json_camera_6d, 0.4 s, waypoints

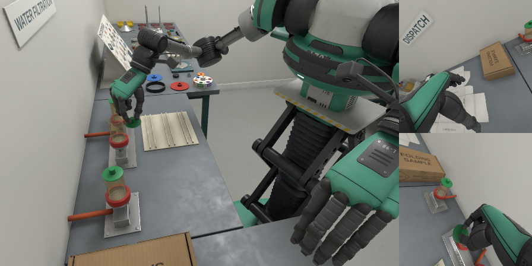R -195 -43 711, -4 80 60, -68 42 -60, 3, tips 15 33 124, 16 58 125, 6 44 69, -10 41 61, -22 40 55. L 180 120 348, -4 80 59, 82 -31 48, 96, tips 15 12 123, 21 -106 124, 4 -106 125, -13 -107 122, -28 -104 102. Camera 585, 3 -80 -60
{"right": {"position": [-0.195, -0.043, 0.711], "rotation": [0.729, 0.438, -0.526, -0.683, 0.419, -0.598], "gripper": 0.003, "thumb": [0.015, 0.033, 0.124], "index": [0.016, 0.058, 0.125], "middle": [0.006, 0.044, 0.069], "ring": [-0.010, 0.041, 0.061], "little": [-0.022, 0.040, 0.055]}, "left": {"position": [0.180, 0.120, 0.348], "rotation": [-0.572, -0.505, 0.647, 0.819, -0.313, 0.480], "gripper": 0.096, "thumb": [0.015, 0.012, 0.123], "index": [0.021, -0.106, 0.124], "middle": [0.004, -0.106, 0.125], "ring": [-0.013, -0.107, 0.122], "little": [-0.028, -0.104, 0.102]}}

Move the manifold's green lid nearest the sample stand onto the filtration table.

{"right": {"position": [-0.132, 0.065, 0.748], "rotation": [0.730, 0.435, -0.527, -0.682, 0.421, -0.598], "gripper": 0.000, "thumb": [0.015, 0.036, 0.123], "index": [0.017, 0.054, 0.124], "middle": [0.006, 0.044, 0.069], "ring": [-0.010, 0.041, 0.062], "little": [-0.021, 0.040, 0.056]}, "left": {"position": [0.180, 0.120, 0.348], "rotation": [-0.572, -0.505, 0.647, 0.819, -0.313, 0.480], "gripper": 0.096, "thumb": [0.015, 0.012, 0.123], "index": [0.021, -0.106, 0.124], "middle": [0.004, -0.106, 0.125], "ring": [-0.013, -0.107, 0.122], "little": [-0.028, -0.104, 0.102]}}
